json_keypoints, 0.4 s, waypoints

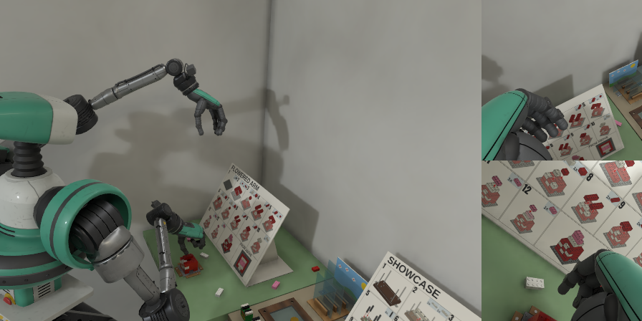R 462 -155 70, 10 -2 -99, 87 -49 10, 24, tips 15 20 124, 15 74 125, 6 43 74, -10 41 66, -21 40 59. L 505 -196 502, -27 -22 -94, -82 57 10, 45, tips 15 -17 124, 21 -77 125, 4 -77 125, -13 -77 122, -28 -80 109. Base. Camera -427 -862 878, 79 47 -38, 52 -85 3
{"right": {"points": [449.6, -153.2, 189.0, 442.9, -144.4, 67.5, 481.2, -165.9, 71.9], "thumb": [15.0, 19.7, 123.9], "index": [15.4, 74.4, 125.4], "middle": [6.3, 43.3, 73.9], "ring": [-9.9, 40.7, 66.4], "little": [-21.3, 39.6, 59.1]}, "left": {"points": [537.7, -168.9, 613.9, 478.7, -177.3, 504.8, 531.7, -214.1, 498.2], "thumb": [15.2, -17.1, 124.3], "index": [20.8, -77.1, 124.9], "middle": [3.7, -76.8, 125.0], "ring": [-12.9, -77.4, 121.7], "little": [-27.9, -79.6, 109.4]}, "base": [0.0, 0.0, 0.000]}

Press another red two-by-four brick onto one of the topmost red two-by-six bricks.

{"right": {"points": [451.4, -156.4, 192.6, 443.6, -149.0, 71.0, 482.9, -171.0, 75.5], "thumb": [15.4, 18.8, 124.7], "index": [15.4, 74.3, 125.3], "middle": [6.3, 43.5, 73.4], "little": [-21.8, 39.7, 59.0]}, "left": {"points": [542.3, -170.5, 611.8, 482.9, -178.7, 502.9, 536.0, -215.6, 496.1], "thumb": [15.1, -17.2, 124.3], "index": [20.8, -77.6, 124.8], "middle": [3.7, -76.7, 124.9], "little": [-28.0, -79.3, 109.3]}}
